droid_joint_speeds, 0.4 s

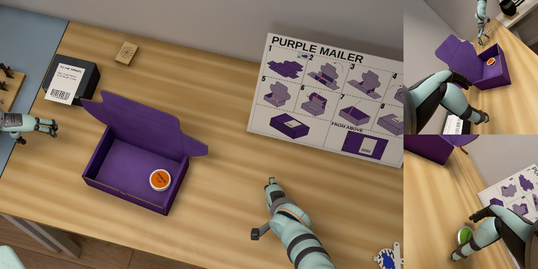R joints 88 80 -111 99 76 -18 31, 534 -340 40, 3 -5 -100, 89 45 0, 75, tips 12 -5 105, 17 81 107, 3 84 105. L joints 90 92 -93 115 -65 34 135, 474 242 172, 7 -12 -99, -52 84 -14, 65, tips 13 0 104, 17 -78 105, 3 -78 105. Torso joints 230. Base. Camera 132 -304 1346, 37 14 -92, 32 -95 -1

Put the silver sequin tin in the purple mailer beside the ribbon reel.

[0.05, 0.01, -0.09, -0.08, 0.36, 0.09, -0.38, 0.07, 0.000, 0.000, 0.000, 0.000, 0.000, 0.000, 0.000, 0.000, 0.000, 0.00, 0.00, 0.00, 0.00, 0.00, 0.00, 0.00, 0.19, 0.000, 0.000, 0.000, 0.000, 0.000, 0.000, 0.000, 0.000, 0.000, 0.000, 0.000, 0.000, 0.000]
